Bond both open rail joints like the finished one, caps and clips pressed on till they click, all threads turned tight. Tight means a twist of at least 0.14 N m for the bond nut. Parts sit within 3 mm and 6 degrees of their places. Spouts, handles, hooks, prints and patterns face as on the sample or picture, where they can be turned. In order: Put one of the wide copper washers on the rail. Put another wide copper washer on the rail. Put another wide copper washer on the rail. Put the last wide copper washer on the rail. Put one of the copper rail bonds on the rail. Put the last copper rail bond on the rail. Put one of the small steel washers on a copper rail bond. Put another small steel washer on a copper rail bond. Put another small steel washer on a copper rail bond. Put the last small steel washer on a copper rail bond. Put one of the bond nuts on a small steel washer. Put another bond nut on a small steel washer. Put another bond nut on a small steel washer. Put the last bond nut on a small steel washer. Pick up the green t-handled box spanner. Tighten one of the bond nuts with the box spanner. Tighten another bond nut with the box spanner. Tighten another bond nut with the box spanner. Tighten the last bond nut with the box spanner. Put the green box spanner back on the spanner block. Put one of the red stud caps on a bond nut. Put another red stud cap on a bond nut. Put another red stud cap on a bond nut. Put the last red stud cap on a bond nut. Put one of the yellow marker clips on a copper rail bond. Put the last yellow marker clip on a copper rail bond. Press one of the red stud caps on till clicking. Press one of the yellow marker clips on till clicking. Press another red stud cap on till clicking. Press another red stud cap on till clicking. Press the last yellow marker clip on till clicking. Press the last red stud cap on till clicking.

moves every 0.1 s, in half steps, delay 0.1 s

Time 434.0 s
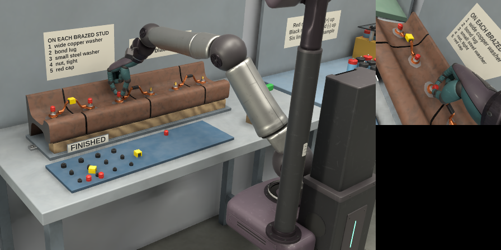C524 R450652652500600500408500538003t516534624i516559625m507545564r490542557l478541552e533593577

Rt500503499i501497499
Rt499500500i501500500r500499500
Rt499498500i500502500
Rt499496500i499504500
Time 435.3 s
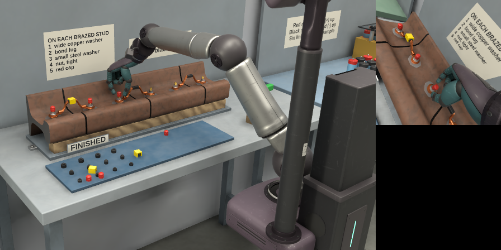C524 R450652652500600500408500538015t515525624i515568625m507542572r490541565l479539559e533593577

Rr500499501
R502496501m500501501
R502478499
R507458496
R531444486
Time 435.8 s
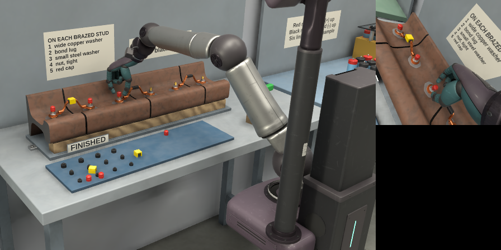C524 R450651652500600500408500538016t515525624i515568625m507543574r490540566l479539559e533593577

R559444473
R593458458e573448448
R615478447
R626504442
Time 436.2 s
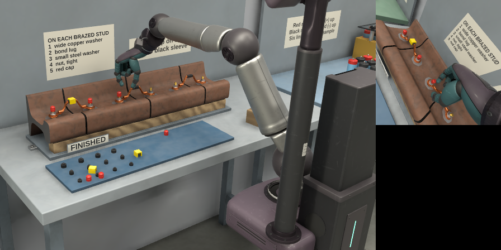C524 R460643647500600500408500538016t515525624i515568625m507543574r490540566l479539559e540587572

R626524442500500500500
R620548442
R610566448
R591586457
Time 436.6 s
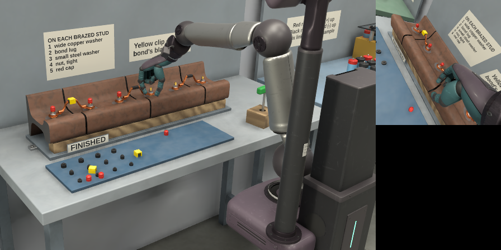C524 R480647638500600500408499538016t515525624i515568625m507543574r490540566l479539559e558579563

R572598466
R545592479
R526574491
R509546496
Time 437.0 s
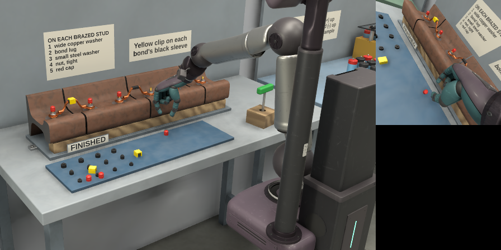C524 R491662633500600500408500538016t515525624i515568625m507543574r490540566l479539559e568576561

hold
hold
hold
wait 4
R502514501
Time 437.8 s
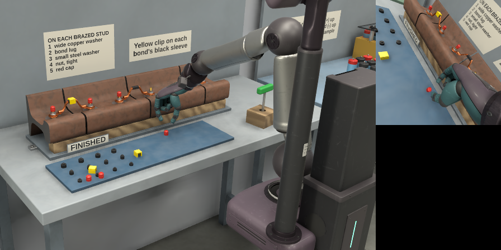C524 R491667632500600500408500538016t515525624i515568625m507543574r490540566l479539559e566577561

R502532501
R502548499
R502552499
R502546499
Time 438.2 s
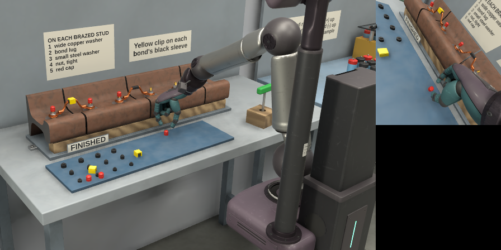C524 R491672632500600500408500538016t515525624i515568625m507543574r490540566l479539559e564577563

R502534501
R502520499e484504504
hold
R502502499
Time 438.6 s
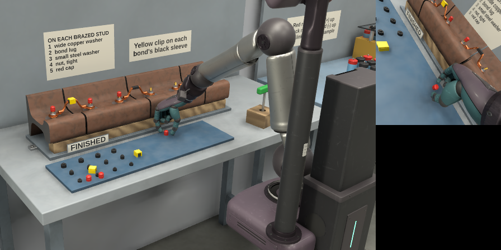C524 R491678632500600500408500538016t515525624i515568625m507543574r490540566l479539559e561578565

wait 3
Rt500503500i500496500
hold
Ri500495500
Rt499503501i500495500
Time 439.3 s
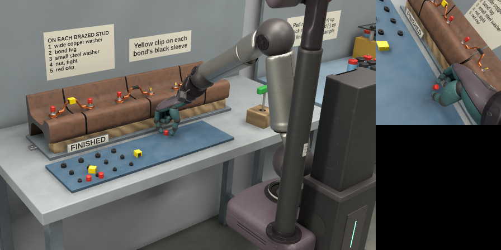C524 R491678632500600500408500538013t516527624i515566625m507543574r490540566l479539559e560578564

Ri500495500
Rt499503500i500494500
Rt500505500i501494500
Rt500505500i501493500
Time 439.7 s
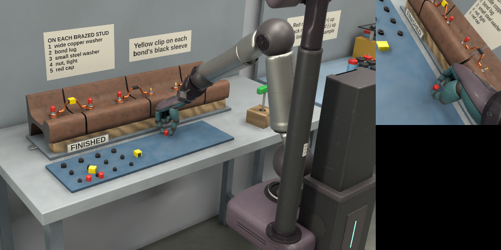C524 R491678632500600500408500538008t515530625i515562626m507543574r490540566l479539559e560578564

Rt500505500i501492499
Rt501502499i501494498
Rt501506498i501491497m500500499r500500498l500500499
Rt501508497i501491497m500500497r500500497l500500497
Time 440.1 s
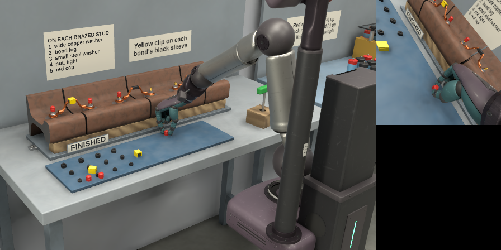C524 R491678632500600500408500538004t515533625i516559627m507543574r490540566l479539559e560578564

Rt501509497r500500497l501500497
Rm500500497r500500497
Rt501508498i502491497m500500497r500500497l501501498
hold
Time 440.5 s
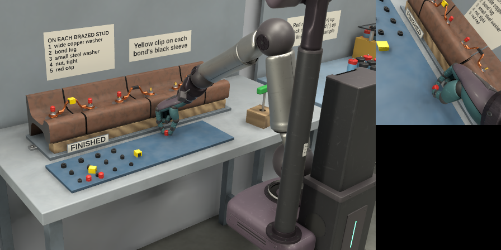C524 R491678632500600500408500538003t515533624i516558626m507544571r490540563l479539556e560578564

Rm500500497r500500497l500500498
Rm500500497l500500498
R502498499
R502492499m500501498r500501499l500501499
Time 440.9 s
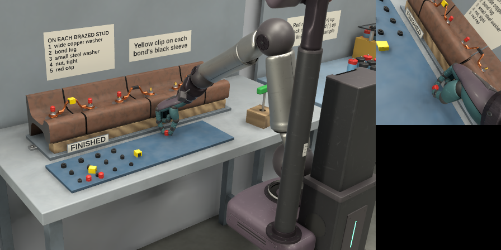C524 R491678632500600500408500538003t515533624i516558626m507544567r490540560l479540554e560578564

R502480501
R501458502
R501434504m500500499r499501499l500501499
R497408512
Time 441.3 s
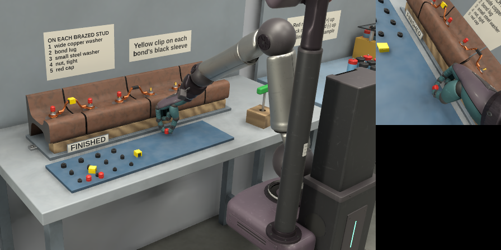C524 R491676632500600500408500538003t515533624i517558626m507545565r490541559l479540553e561578563

R494390523
R487382540
R479386559
R472402579
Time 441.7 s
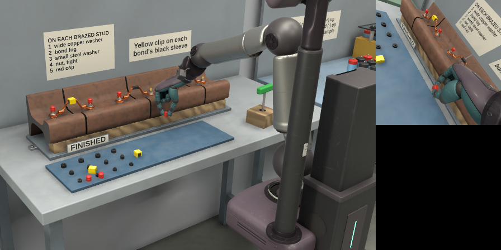C524 R490659636500600500408500538003t515533624i517558626m507545565r490541558l478541552e566577561

R463422596
R457446608e408536561
R455468616e404546577
R457490617e411554587
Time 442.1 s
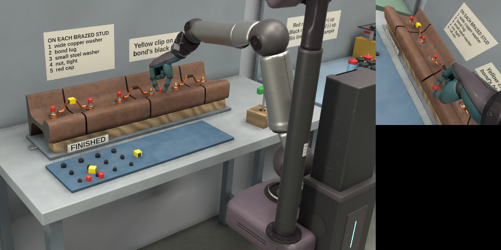C524 R484645650500600500408500538003t515533624i517558626m507545565r490541558l478541552e555580568

R459508609e427558590
R471524581e449546571
R482532551t502508498i500492498r500501499e469532545
R494524523
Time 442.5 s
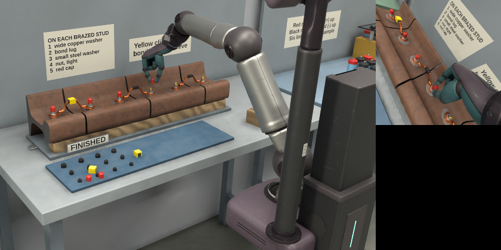C524 R477645669501600500408501538003t515533624i517558626m507545565r490541558l478541552e542589582

hold
hold
hold
hold
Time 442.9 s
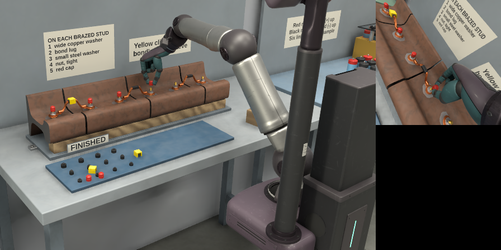C524 R476648672500600500408500538003t515533624i516558626m507545564r490542557l478541552e540591585

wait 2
R502508501
R502518501
R502524501
R502520501
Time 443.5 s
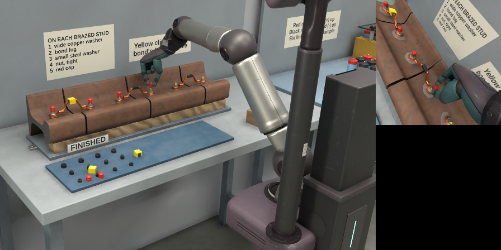C524 R476650672500600500408500538003t515533624i516558626m507545564r490542557l478541552e540591585

R502512499
R502506499
hold
hold
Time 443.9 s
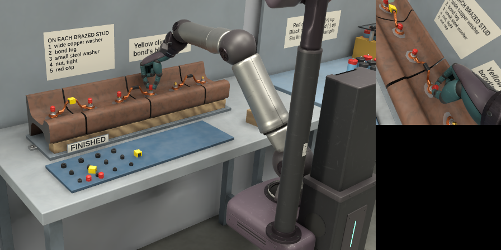C524 R475652672500600500408500538003t515533624i516558626m507545564r490542557l478541552e540591585

Rt501504499i501495499
Rt501500500i500499500
Rt500498500i500502500
Rt500496500i500504500
Rt500490500i499512499m500500502r500500502l500500502
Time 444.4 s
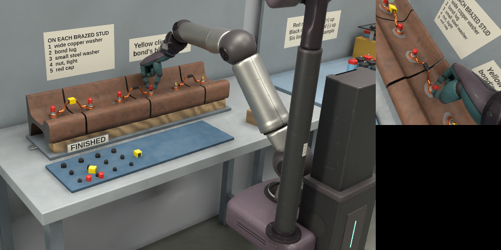C524 R475652672500600500408500538005t516532624i516559627m507545564r490542557l478541552e540591585

Rt500492500i499510499m500499505l501498503
Rt499497500i499506499m500500504r500498506l501498503
Ri500500499m499501504r500499504l500499502
Ri500499500m499501503r500500504l500500502
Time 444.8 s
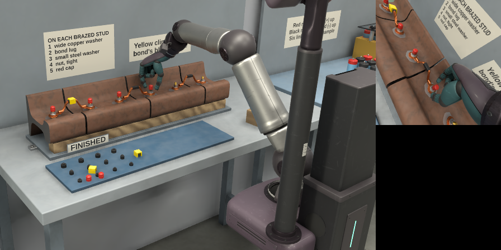C524 R475652672500600500408500538018t515524624i515570626m507544568r490541560l479540555e540591585

Rt500501500r500500502l500500502
Ri500499500m500500502r500500502
Rm500500502r500500502l500500502
Rr500500502
Rl500500502
R502494501m500499501l501500501
R502478499
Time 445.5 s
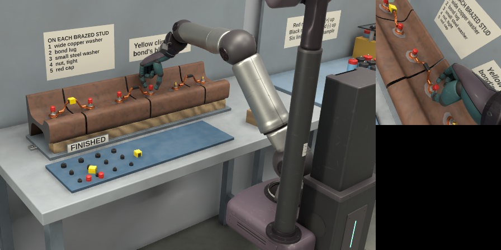C524 R475652672500600500408500538016t515525624i515569625m506545572r490541566l478540559e540591585

R502460494499502502500m500499501
R494446471499504502500m500500501
R485444442
R473456409500506500500
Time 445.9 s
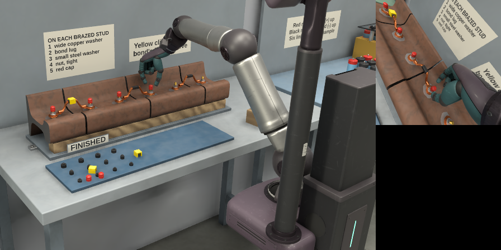C524 R475648671500600500408500539016t515525624i515569625m506543574r490541566l479540559e541590584

R468472385500508500500
R463490371500508500500e525468411
R463500367500508500500
R463510367500508500500
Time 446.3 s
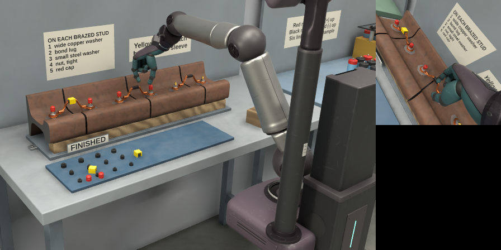C524 R470642654499600500410499543016t515525624i515569625m506544574r490541566l479540559e545584571

R463514367500508500500
R464518367500508500500
R463520367500508500500
R462522369500508500500
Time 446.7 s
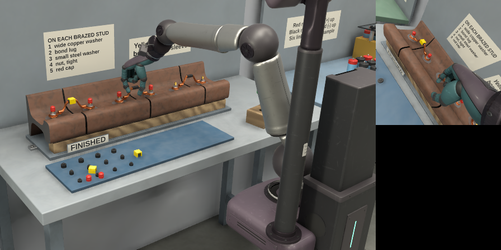C524 R463644631500600500412499547016t515525624i515569625m506544574r490541566l479540559e551581559

R462524369500508500500
R464526369500508500500e509502446
R464528367498508499500
R464528369500508500500
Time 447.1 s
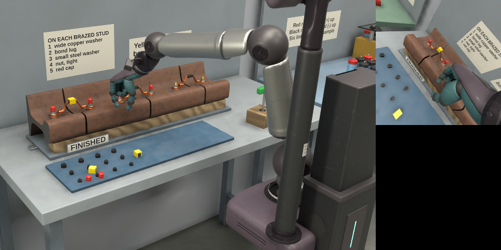C524 R456648610500600500414500551016t515525624i515569625m506544574r490541566l479540559e554580550

R464530369500508500500
R463532371500508500500
R464534369500508500500
R461534371500508500500
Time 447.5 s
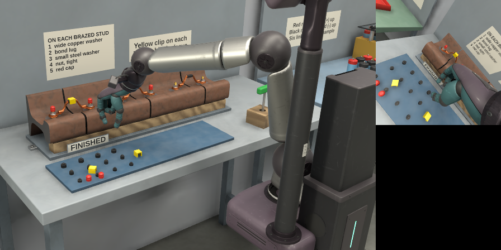C524 R450654588500600500417500555016t515525624i515569625m506544574r490541566l479540559e554581541

R463536371500508500500e475530425
R464538376500508500500e474536424
R468540383500506500500e475538426
R475540412499506502500
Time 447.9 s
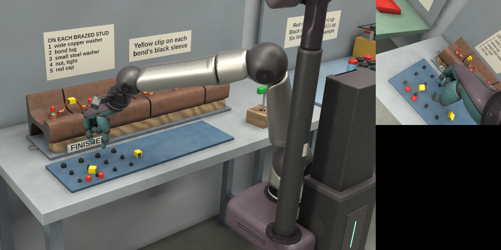C524 R443660566500600500419500559016t515525624i515569625m506544574r490541566l479540559e550586529

R485538442
R493526473
hold
hold
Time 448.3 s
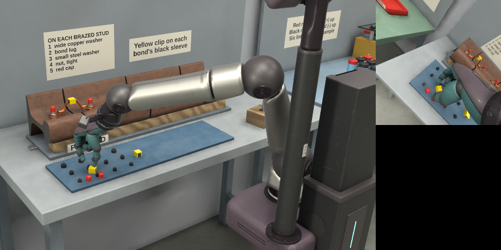C524 R440666554499600501421499561016t515525624i515569625m506544574r490541566l479540559e547590521

hold
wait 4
R504516499499500498500
R504532499
R504548499
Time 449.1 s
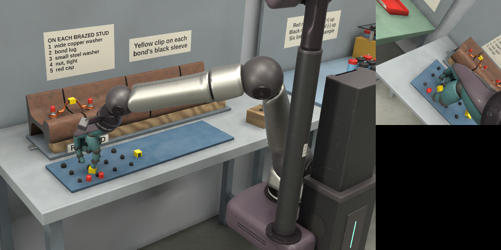C524 R439667554499600500421500561016t515525624i515569625m506544574r490541566l479540559e547591521

R502550501
R504546501
R502536501
R502522501
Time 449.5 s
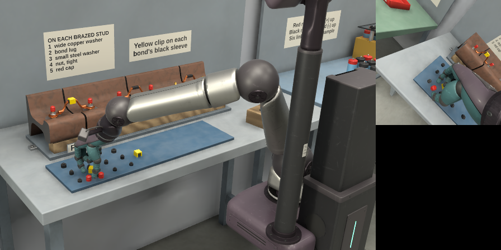C524 R440675554501600500421501561016t515525624i515569625m506544574r490541566l479540559e544593520

hold
hold
hold
Rt500505500i500496500
hold
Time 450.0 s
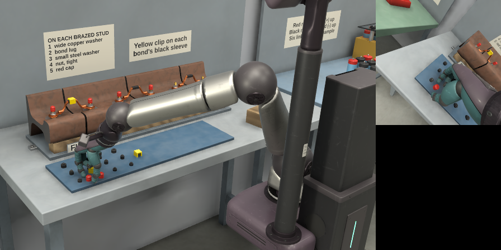C524 R440678554500600500421500561016t515525624i515568625m506544574r490541566l479540559e543593519

Rt500505500i500495500
Rt500504500i500494500
Rt500504500i500494500
Rt500504500i501493500
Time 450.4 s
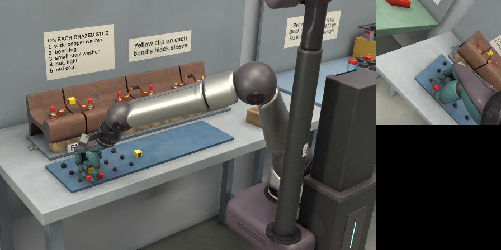C524 R440678554500600500421500561009t515531624i515566626m506544574r490541566l479540559e543593519

Rt500504500i501492499
Rt500504500i501491499
Rt500501500i501495499
Rt500505498i501492498m500500499r500500499
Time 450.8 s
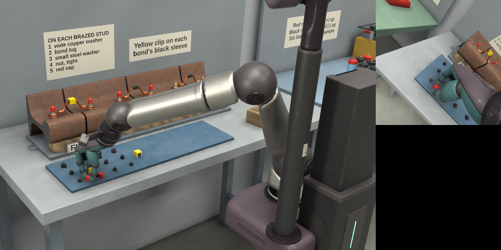C524 R440678554500600500421500561003t515534625i515562626m506544574r490541566l479540559e543593519

Rt501508497i502490496m500500497r500500497l500500497
hold
Rt501509497i502490497m500500497r500500497
Rt500508498m500500497r500500497l501501498
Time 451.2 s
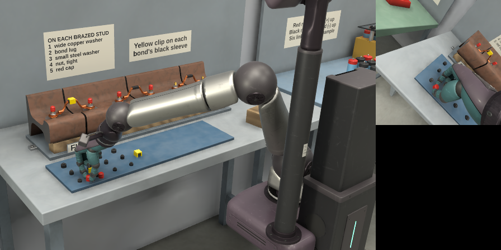C524 R440678554500600500421500561002t515535624i516560626m506544572r490541564l479540557e543593519

Ri501490498m500500497l501501498
Rm500500497r500500497l500501498
hold
R504494501m500500497r500501497l500500498
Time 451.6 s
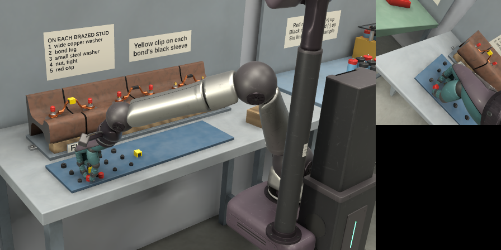C524 R440678554500600500421500561002t515535624i516560626m506544568r490541561l479541554e543593519

R504484501
R506464510
R512442524500498500500
R521428550500496500500
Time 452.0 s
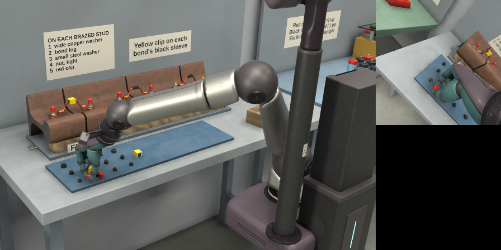C524 R440676554501600500421501561002t515534625i516559626m506544566r490541558l479541553e544592520

R536424579500494500500
R546432604500492500500
R552442618500492500500
R553450623500492500500
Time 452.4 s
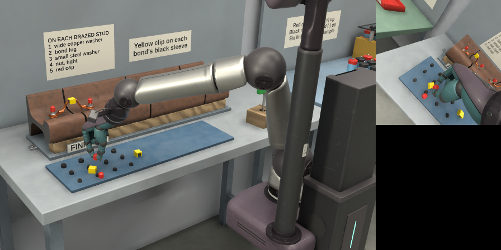C524 R445664565501600500419501559002t515534625i516559626m506544565r490541558l479541552e550586529

R554458625500494500500
R556462626500494500500e531478561
R557468628500494500500e526482555
R557470628500492500500e521486552
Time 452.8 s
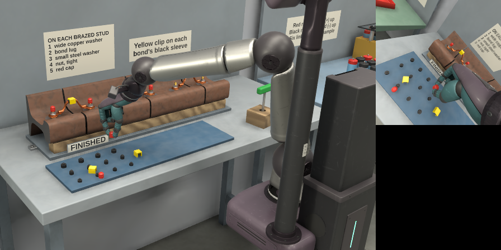C524 R453657586501600500417501555002t515534625i516559626m506544565r490541558l479541552e556580541

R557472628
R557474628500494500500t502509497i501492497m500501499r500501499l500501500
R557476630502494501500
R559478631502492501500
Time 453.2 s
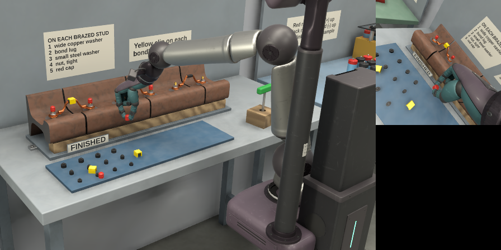C524 R463652607501600499415501552002t515534625i516559626m506544565r490542558l478541552e559578549

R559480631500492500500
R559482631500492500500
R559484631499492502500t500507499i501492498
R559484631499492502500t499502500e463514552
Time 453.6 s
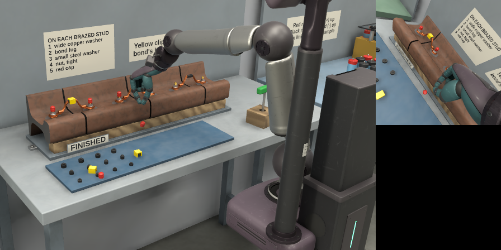C524 R472649629501600500412501548000t516541622i517553624m506545564r490542557l478542552e557579557

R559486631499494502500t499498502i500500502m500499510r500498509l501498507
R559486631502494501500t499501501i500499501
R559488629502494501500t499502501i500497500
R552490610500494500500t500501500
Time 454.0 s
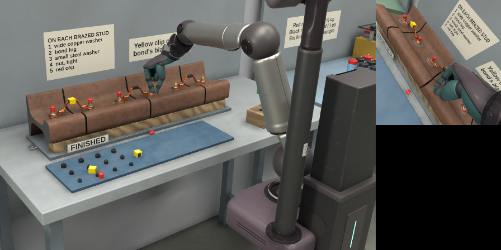C524 R481647651501600499411501545000t515539624i516554626m507544572r490540564l479540558e551581567

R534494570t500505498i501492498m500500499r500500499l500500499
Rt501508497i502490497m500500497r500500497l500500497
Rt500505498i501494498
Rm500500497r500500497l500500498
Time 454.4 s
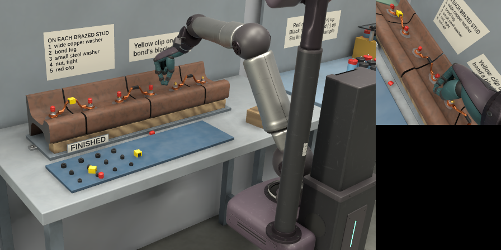C524 R488646666501600499409501542000t515540624i517551626m507544573r490540564l479540558e547584576

Rm500500497l500500498
R503500490499510502500t500503499i500500499m500500498l500500499
R502500478498524506500t500495499i499509501m500500502r500500502l500500501
R501500465499536510500t500489500i498518502m500500505r499501503l500500503
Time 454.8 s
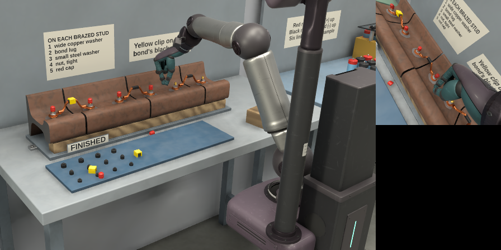C524 R488646665501600499410501543000t515538625i517549625m507544569r490540562l478540555e548584576

R501500459499542510500t500488500i498519501r499501503
R499500458499544510500i499512499r500500502
R499500458497544510500t500496500l501500501
R499500458497546510500r500499501
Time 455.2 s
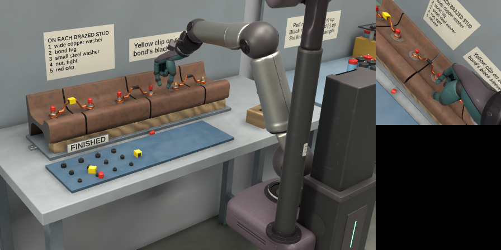C524 R487646659495600499422497562013t515527624i515566626m507544574r490541565l478540558e552581567

R500500456499546510500r500500501
R500500456499546510500i500501500l500500501
R498500456499546512500
R498500456497546512500e504500441
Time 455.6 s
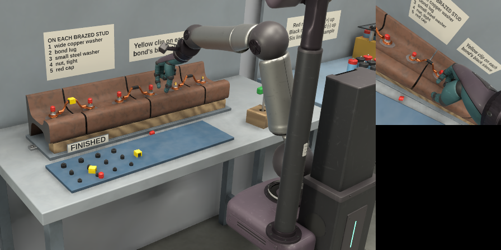C524 R486647652489599500441493580015t515525624i515567626m507544574r490540566l479539559e556579558

R498500456497546512500t500501500
R500500456499546510500
R500500456499546510500
R500502456499546510500
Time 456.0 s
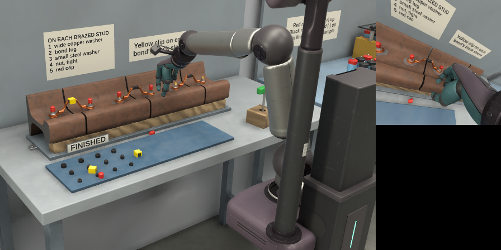C524 R486647645483598502465492593015t515526624i515568626m507544574r490540566l479539560e556579548

R498502456499546512500
R497506458497546512500
R497510458497546512500
R498518464497546510500
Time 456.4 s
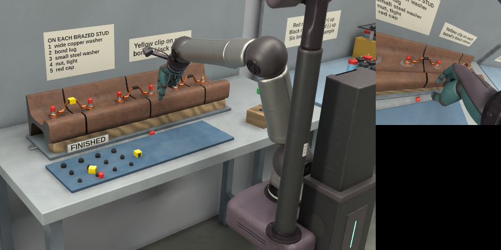C524 R485648638478597507491491599015t515526624i515568626m507544574r490540566l479539560e550584535

R498526468499546510500
R498534477499546510500
R498538485499546512500
R498540493497544512500
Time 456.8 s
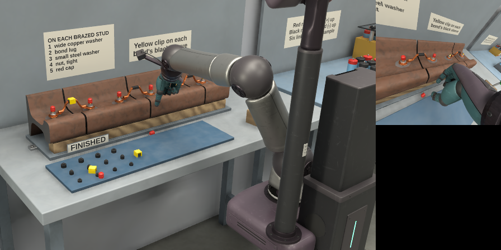C524 R484651633474596513518492598015t515526624i515568626m507544574r490540566l479539560e540593523

R498540499497544510500
R498542501497546510500
R497542503497546510500
R497542503499546512500
